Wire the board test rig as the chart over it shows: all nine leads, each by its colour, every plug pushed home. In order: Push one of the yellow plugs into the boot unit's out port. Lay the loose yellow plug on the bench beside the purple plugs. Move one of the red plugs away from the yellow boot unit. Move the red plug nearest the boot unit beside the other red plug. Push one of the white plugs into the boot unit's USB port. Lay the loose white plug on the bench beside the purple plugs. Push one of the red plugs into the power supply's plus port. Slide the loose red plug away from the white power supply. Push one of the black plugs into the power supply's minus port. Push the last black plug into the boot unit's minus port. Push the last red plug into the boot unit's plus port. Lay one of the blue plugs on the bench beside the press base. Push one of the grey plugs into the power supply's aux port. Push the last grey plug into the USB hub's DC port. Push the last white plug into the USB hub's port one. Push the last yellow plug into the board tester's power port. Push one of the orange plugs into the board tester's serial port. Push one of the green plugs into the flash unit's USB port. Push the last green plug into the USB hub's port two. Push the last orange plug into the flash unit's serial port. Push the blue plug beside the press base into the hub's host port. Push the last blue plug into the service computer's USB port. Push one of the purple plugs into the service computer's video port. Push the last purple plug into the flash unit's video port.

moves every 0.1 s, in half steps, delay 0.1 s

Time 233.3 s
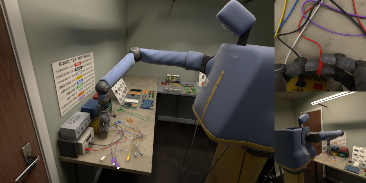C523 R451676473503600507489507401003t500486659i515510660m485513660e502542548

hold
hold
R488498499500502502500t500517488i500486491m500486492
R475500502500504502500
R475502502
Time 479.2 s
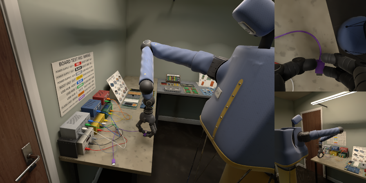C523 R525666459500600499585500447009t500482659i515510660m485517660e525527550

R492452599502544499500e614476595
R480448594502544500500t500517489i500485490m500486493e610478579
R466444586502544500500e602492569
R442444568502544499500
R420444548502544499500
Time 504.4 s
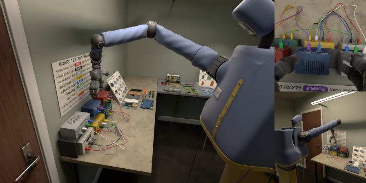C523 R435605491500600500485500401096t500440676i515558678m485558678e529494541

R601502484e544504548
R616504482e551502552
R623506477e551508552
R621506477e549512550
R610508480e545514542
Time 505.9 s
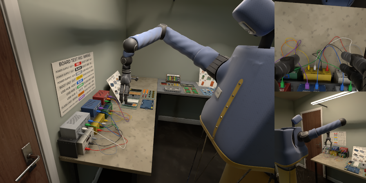C523 R486609483500600500485500401096t500440676i515558678m485558678e553496564

hold
hold
hold
hold
hold
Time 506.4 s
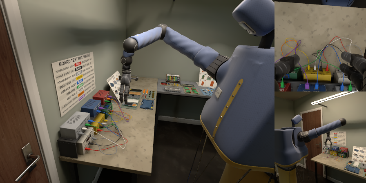C523 R486609483500600500485500401096t500440677i515558678m485558678e553496564

done
